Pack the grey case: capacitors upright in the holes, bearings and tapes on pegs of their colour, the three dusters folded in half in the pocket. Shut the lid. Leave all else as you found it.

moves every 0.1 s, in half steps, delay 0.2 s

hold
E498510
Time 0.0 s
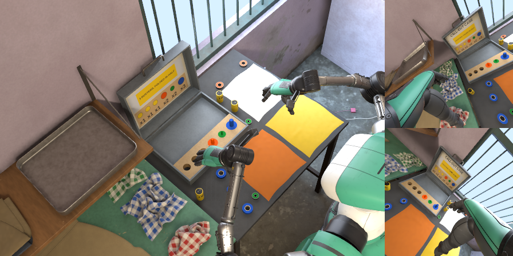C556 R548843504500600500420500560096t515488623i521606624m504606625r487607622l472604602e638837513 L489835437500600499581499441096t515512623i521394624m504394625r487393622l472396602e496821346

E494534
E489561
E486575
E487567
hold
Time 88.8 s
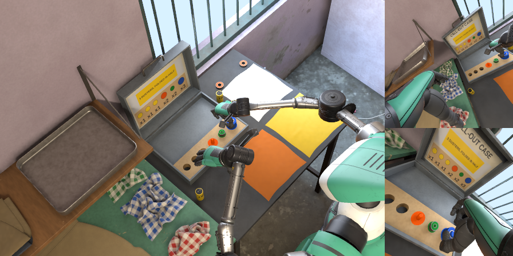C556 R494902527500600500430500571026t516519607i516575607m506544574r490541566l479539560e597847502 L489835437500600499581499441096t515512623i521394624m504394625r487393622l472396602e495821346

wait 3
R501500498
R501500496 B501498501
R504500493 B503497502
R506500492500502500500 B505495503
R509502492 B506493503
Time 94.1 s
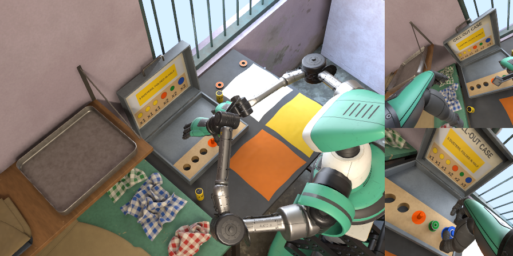C556 R494902527500600500429500571026t516519607i516575607m506544574r490541566l479539560e587849551 L478835467500600499587499451096t515512623i521394624m504394625r487393622l472396602e496821377

R507498490 B504495502
R506498492 B503496502
R503498494500502500500 B503496502
R503500494
B502498501
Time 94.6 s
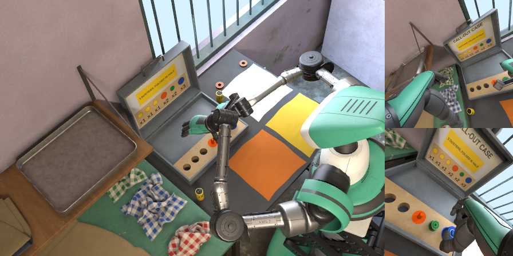C556 R494902527500600500429500570026t516519607i516575607m506544574r490541566l479539560e586849554 L477835469500600499588499452096t515512623i521394624m504394625r487393622l472396602e496821379

R502498496
hold
hold
hold
hold
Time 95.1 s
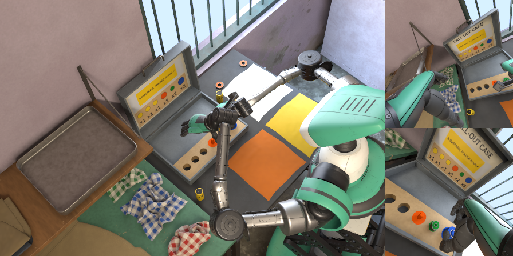C556 R494902527500600500429500571026t516519607i516575607m506544574r490541566l479539560e585849555 L477835470500600499588499452096t515512623i521394624m504394625r487393622l472396602e495821380

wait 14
Ri500500502m500500501
Rt501497506i500505509m500500509
Rt502489514i501517516m499507528
Rt501478516i505526514m499534545
Rt498475510i505523507m500557540
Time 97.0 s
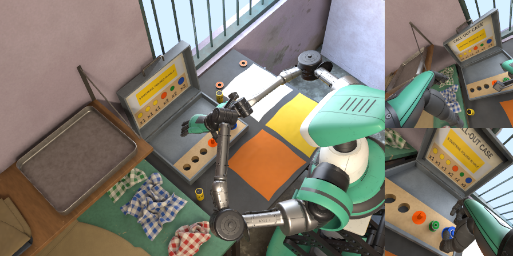C556 R494901527500600500429500571029t517517610i516578614m506543580r490541566l479539560e585849555 L477835470500600499588499452096t515512623i521394624m504394625r487393622l472396602e495821380

Rt498481503i503512501m501547523
Rt498491499i504504499m501529504
Rt499496499i503501500m501514500
hold
hold
